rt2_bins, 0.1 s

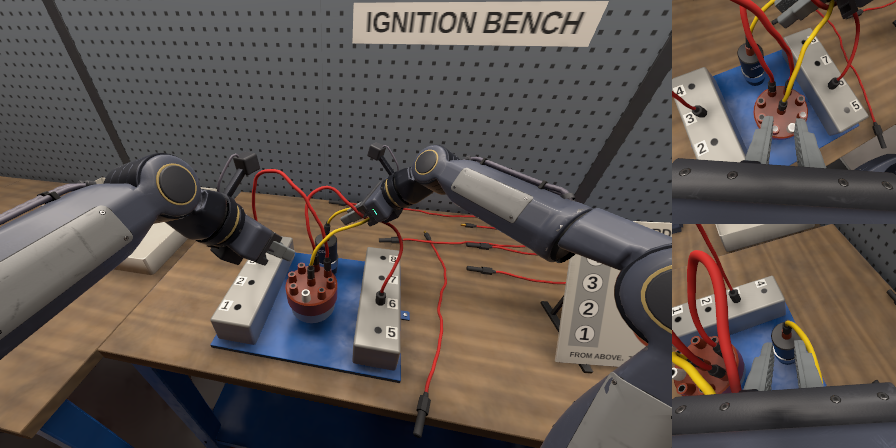R 569 -25 1076, 37 64 -68, 88 -47 3, 22. L 414 100 1112, 45 -43 -78, -66 -75 3, 23. Base. Camera 59 2 1434, 80 1 -60, 1 -100 0

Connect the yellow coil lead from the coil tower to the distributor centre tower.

0 125 123 134 128 128 128 202 127 130 131 128 128 128 202 128 128 128
